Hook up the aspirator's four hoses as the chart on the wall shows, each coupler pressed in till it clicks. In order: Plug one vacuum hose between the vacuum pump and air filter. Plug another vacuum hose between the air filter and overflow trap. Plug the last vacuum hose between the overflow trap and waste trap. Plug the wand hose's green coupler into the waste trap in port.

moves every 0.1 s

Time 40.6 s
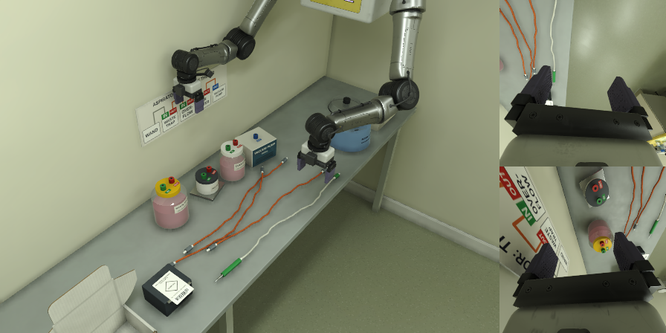C539 R443726616500600500578500438094e490692682 L554742536500600500578500438094e624692578

hold
R500502500 L500502500
R500508500e500508500 L500509500e500508500
R500517500e500517500 L500517500e500517500
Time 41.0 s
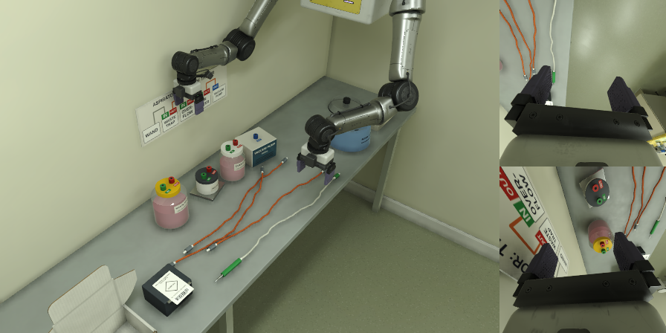C539 R443729616500600500578500438094e490694682 L554745536500600500578500438094e624693578

R501524501e500522500 L501523501e500522500
R500525500e501522500 L500525500e499522501
R500524500e501521500 L500524500e499522501
R500521500e500521500 L500521500e500521500
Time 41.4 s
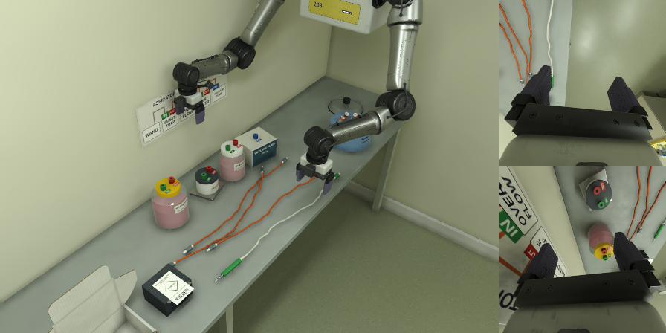C539 R443740616500600500578500438094e490703682 L554755536500600500578500438094e624702579

R500521500e500521500 L500520500e500520500
R500520500e500520500 L500519500e500520499
R500519500e500520500 L500520500e500520500
R500516500e499520500 L500517500e501520499
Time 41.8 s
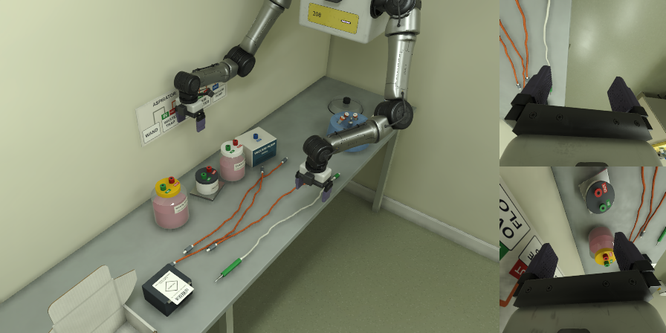C539 R443748616500600500578500438094e490712682 L554764536500600500578500438094e624711578

R500510500e498516500 L500510500e501516499
Re499507500
hold
hold
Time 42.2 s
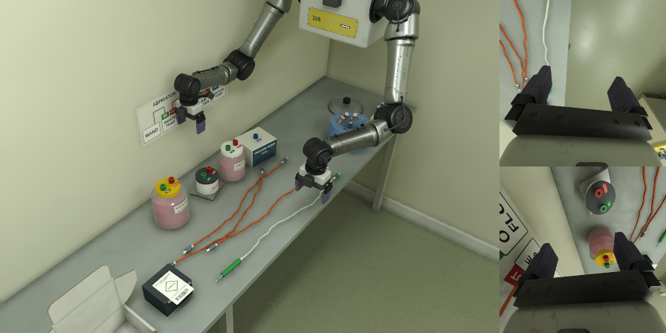C539 R443750616500600500578500438094e490716682 L554765536500600500578500438094e624715578

R500501500
hold
B501500502
B504500506
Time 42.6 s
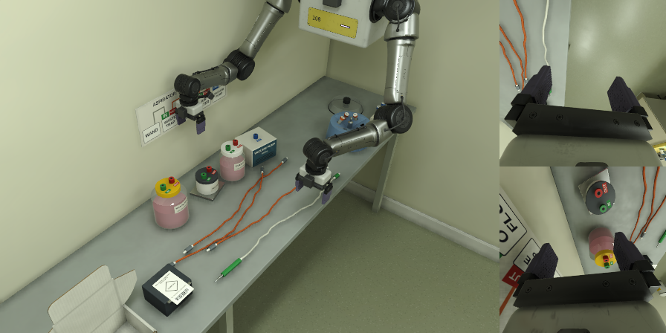C539 R443750615500600500579500438094e490716681 L555766536500600500578500438094e624715578

B509500513
B514500521
B518500529
B523499536
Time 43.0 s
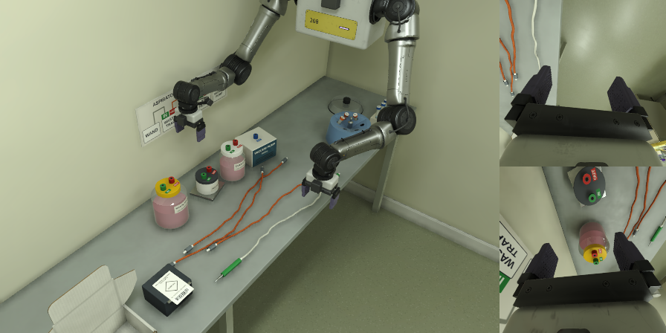C539 R444750600500600500583500444094e486716671 L561766529500600500583500444094e627715576

B528498542
B533497547
B538495553
B542493559
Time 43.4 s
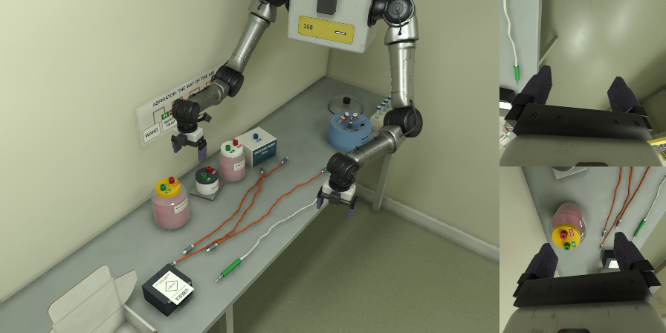C539 R447750568500600500590500457094e479716646 L573766515500600500590500457094e631715572

B547491565
B551487569
B554483573
B557479576
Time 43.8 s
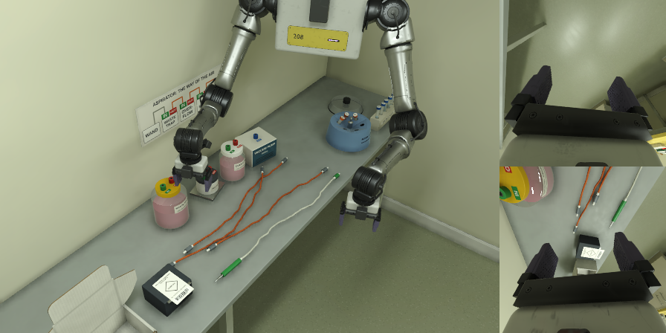C539 R455750524500600500597500477094e470716609 L589766499500600500597500477094e635715567

B559474579
B560470582
B559466583
B558461584
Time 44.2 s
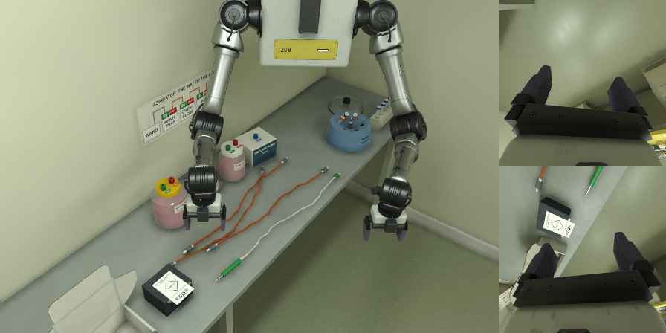C539 R469750478500600500600500501094e464716565 L606765487500600500600500501094e633715564

B556457585
B553454585
B549451583
B544450581
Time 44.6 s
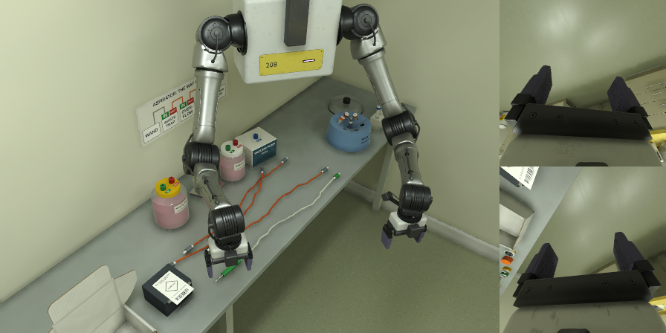C539 R488750440500600500596500526094e462716522 L618765483500600500596500526094e626715564

B540449579
B535449577
B529451574
B524453570
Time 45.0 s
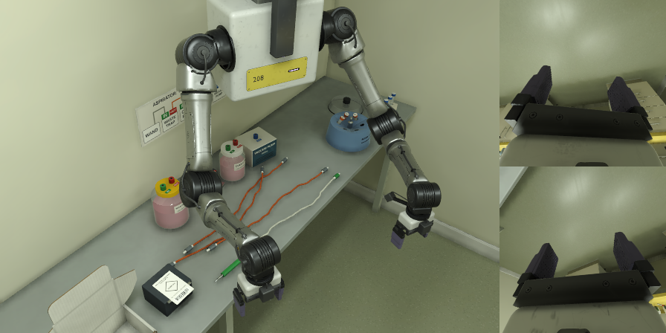C539 R508750416500600500588500548094e465716488 L624766487500600500588500548094e615715567

B520456566
B517459561
B513463555
B509468549
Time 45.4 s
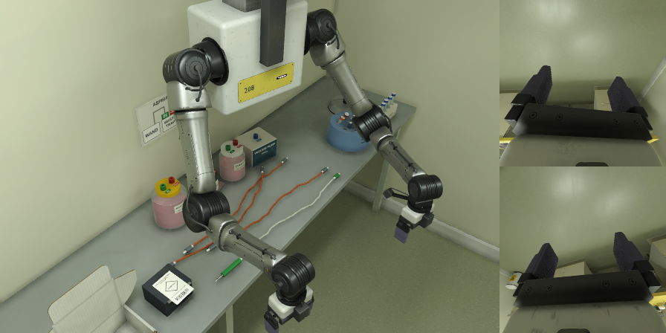C539 R525750403500600500578500563094e470716466 L627766494500600500578500562094e603715571

B507472543
B505477536
B503481529
B502486523
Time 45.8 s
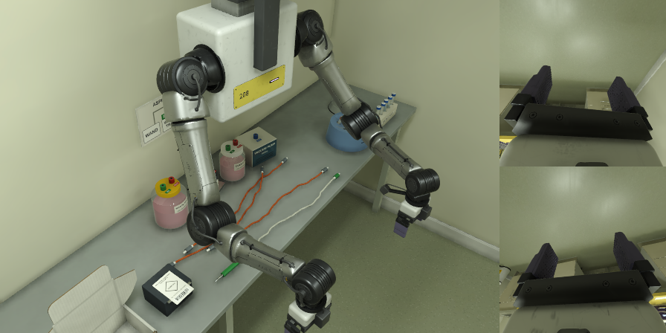C539 R535750400500600500571500570094e475716455 L627766500500600500571500570094e594715575

B501490516
B500495508
hold
hold
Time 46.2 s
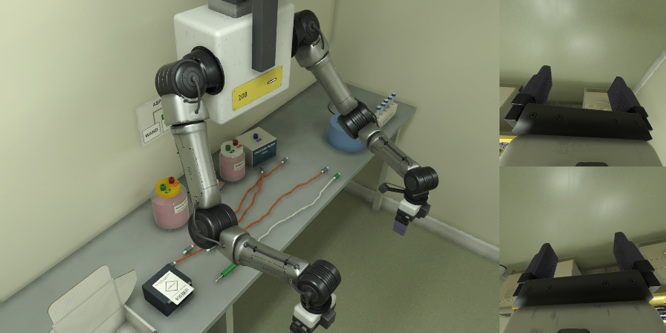C539 R537750399500600500570500572094e476716452 L627766502500600500570500572094e592715576

hold
hold
R495502505500502500500 L495502506500497500500
R490505511500505500500 L489503513500493500500
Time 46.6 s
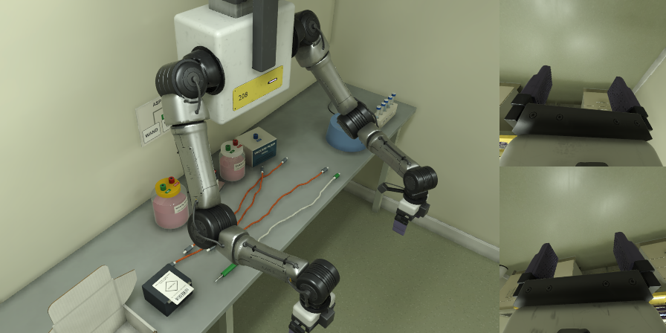C539 R536750400500600500571500570094e475716453 L626766503500600500567500574094e591716577

R481510520499509500500 L480507524500488499500
R476512526499513500460 L474509531501485499460
R473513529499515500460 L471510535501483499460
R473513528499515501460 L472509534501482499460
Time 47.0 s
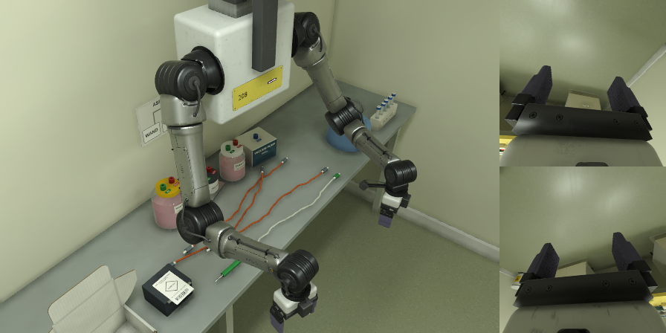C539 R525755411500600498583501555085e466724463 L615769517502600501549498587089e584721589

R474512528499515501460 L472508533500481499500
R474512528499514500500 L472509532500481499466
R474512528499514500500 L472510533501481499500
R474512527499515500500 L472509533501482499500
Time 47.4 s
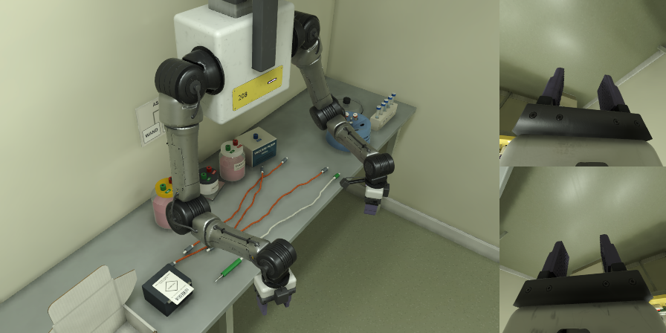C539 R514760423499600497593502536050e456729477 L603773531503600502522497598053e571725603

R475512526499515500500 L472508532501482499500
R475513527499515501500 L473509532501481499500
R474513527499515501500 L473509532501481499500
R474513528499515500500 L472509533500482499500
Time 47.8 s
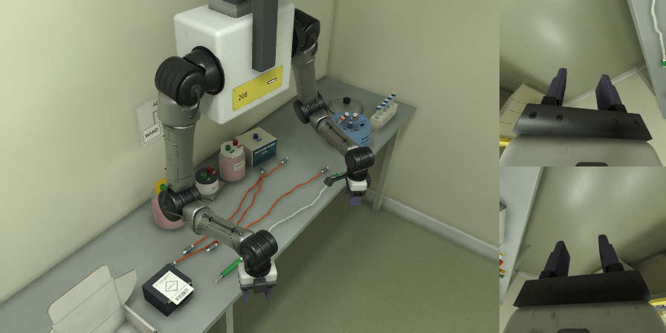C539 R503766435498600495599503513049e448732493 L591777545504600504494496600050e557727616

R473513528499514500500 L472510534500482499500
R474513529499514500500 L471510534501481499500e465493527
R473514529499515501500 L470511534501481499500
R473515529499515501500 L471512535501482499500
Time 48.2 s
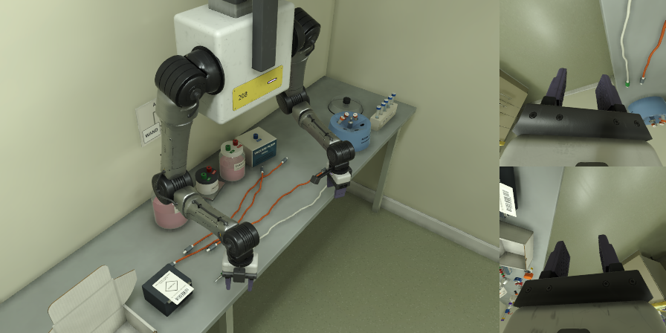C539 R491771447496600494600503491049e440731510 L578781560504600506466496594050e541724627

R472516530499515500500 L470512536501482499500
R471516530499515500500 L469512536500482498500
R470516531499515500500 L469513537500481498500
R471517531499514500500 L468514537501481499500e460481517
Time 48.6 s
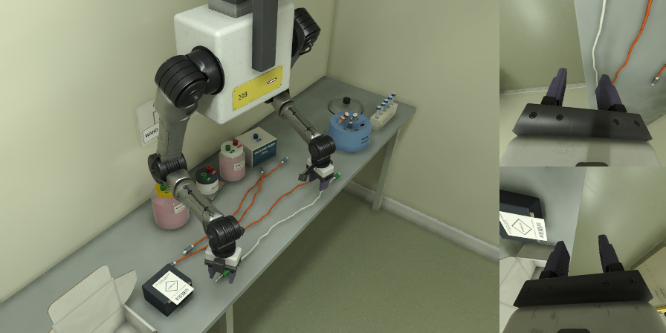C539 R478778461495600494595503469049e434727528 L565787575504600507441497581050e522717636

R471518531499514500500 L468514537501482499500e462480515
R470518532499515501500 L468515538501482499500e461478512
R469519533499515501500 L467516539501481499500e461477509
R469519533499515500500e484480529 L467516538500481499500e463477507
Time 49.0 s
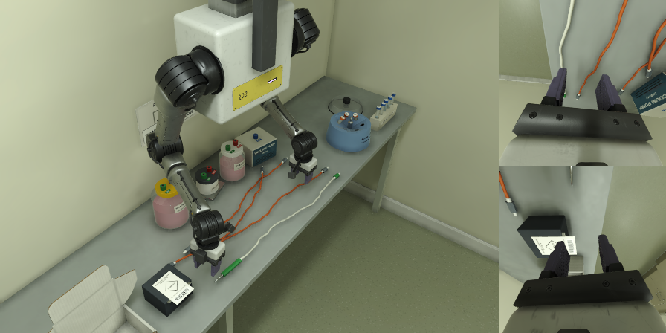C539 R465787475493600494586503449049e431719545 L550794592503600509421497561050e506708642

R469520533499515500500e478480524 L466516539500482499500e465478504
R468520533499514500500e477479519 L465516539501482499500e468479502
R470520533499514500500e480479517 L467516539501482498500
R469520533499514501500e489481519 L467516539501482498500
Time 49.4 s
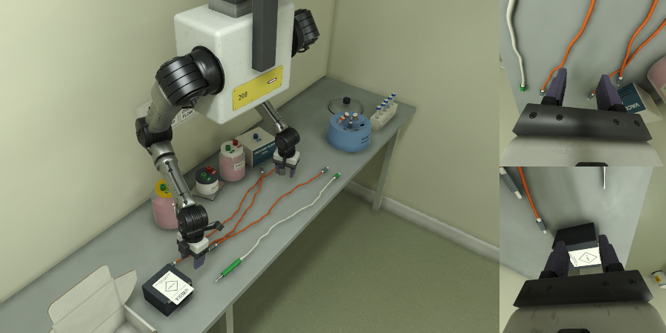C539 R452795489492599494573502431049e422710553 L536801609502599511407498538050e492699643

R469520533499514501500e490482517 L466516539500482499500
R469520534499514500500e488483513 L467516539500482499500
R469519533499514500500e493485513 L467516539501483499500
R471518531499514500500e494487511 L469516536501484499500
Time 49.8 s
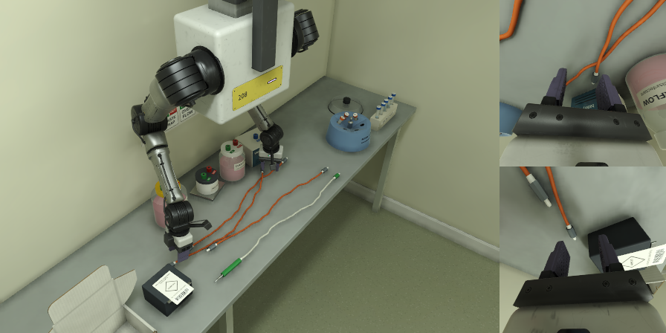C539 R438804503490599494556501417049e418703560 L521808626501599512401499512050e483693641

R478515525499511500500e491490505 L475513530500486499500
R483511518499508500500e493494502 L482509521500490499500
R491506509 L490504511501495500500
hold
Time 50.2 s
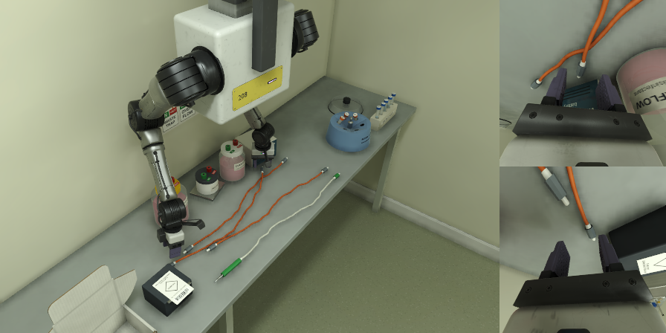C539 R432808510490599494548500412049e415700561 L514811634500599512400500499050e481692640

L501500500500500500500
hold
hold
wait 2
R500504498499498502485 L500502501501501500472
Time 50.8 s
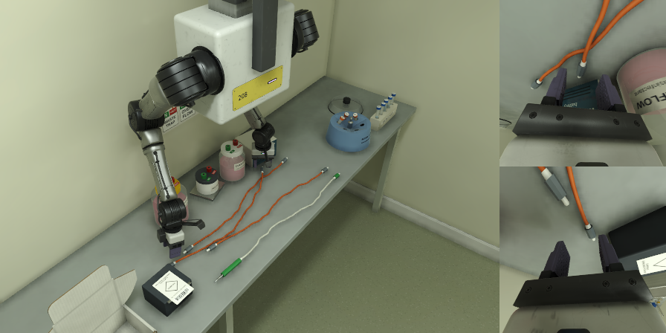C539 R432808510490599494548500412049e415700561 L515811634500599512400500500050e481692640

R500508496498494503500 L500505502
R500514493496490505500 L501508503502502500500
R499519491495487507500 L501511505503503500500
R500520492496489507500 L501513504503502500500
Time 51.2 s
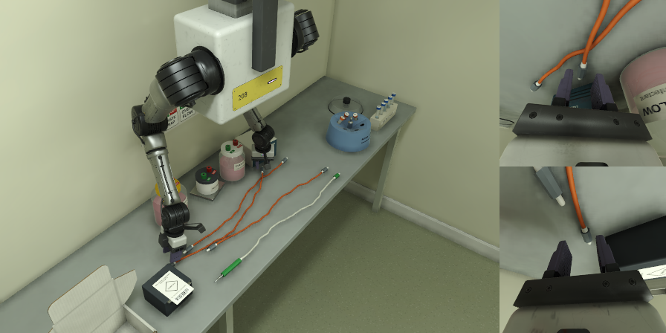C539 R432814507484598487560500420038e419704559 L515814635501599515400500503028e482694638

R500518494497492505500 L501514504502501500500
R500515497 L500514502
R500512500 L500513501
R500509500 L500509498
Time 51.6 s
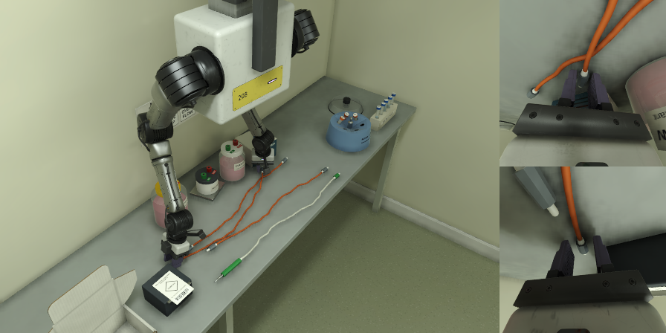C539 R432821506480597483565500424034e423709556 L515820636501599517400500504022e484699635

R500506500 L500505497501500500500
R500503500 L499502497
L500501497
hold
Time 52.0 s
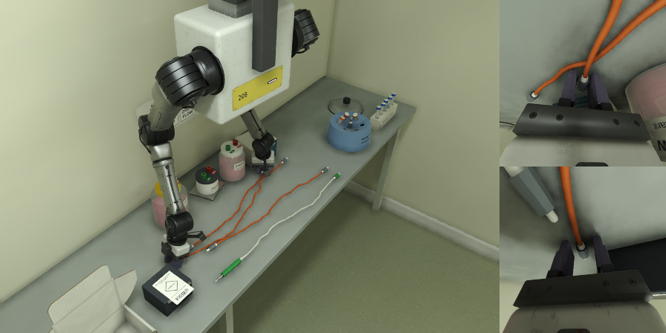C539 R432822506480597483565500424034e423710555 L515822635501598518400500504022e484701633

hold
R500500500500500500465 L500500499500500500478
hold
hold
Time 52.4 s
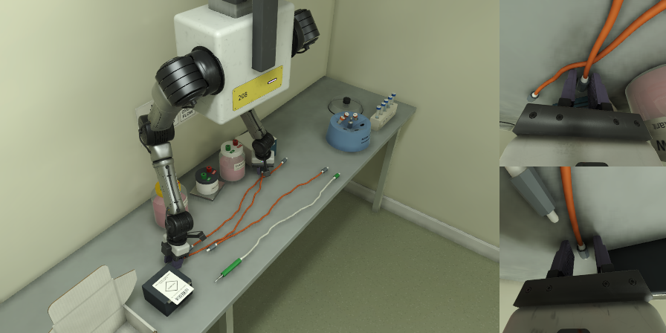C539 R432822506480597483565500424032e423710555 L515822635501598518400500504022e484701633

hold
hold
hold
hold
hold
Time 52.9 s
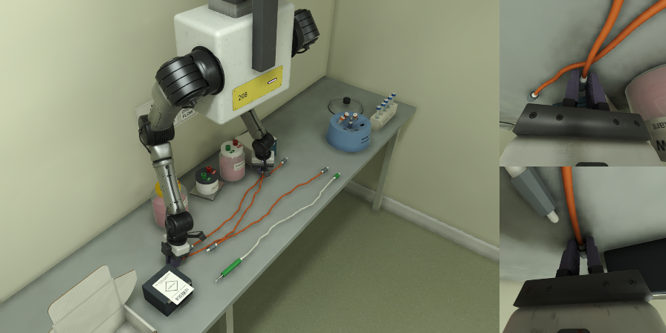C539 R432822506480597483565500424015e423710555 L515822635501598518400500504015e484701633

R500493500 L500493500
R500486499500499500500 L500486499499501501500
R502479499502496499500e483488504 L502479497498506502500
R505475499505493498500 L507475493496511503500
